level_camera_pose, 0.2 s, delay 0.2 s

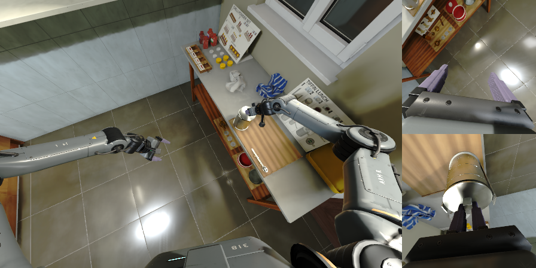R 314 758 467, -15 89 43, -94 0 -33, 17. L -212 724 196, 39 91 10, -45 28 -85, 94. Base. Camera 952, 0 93 38, 100 0 0
R578690367485589543406500467017 L447681299539591510455528415094 B500500500

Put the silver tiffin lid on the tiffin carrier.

R578692367485589543406500467000
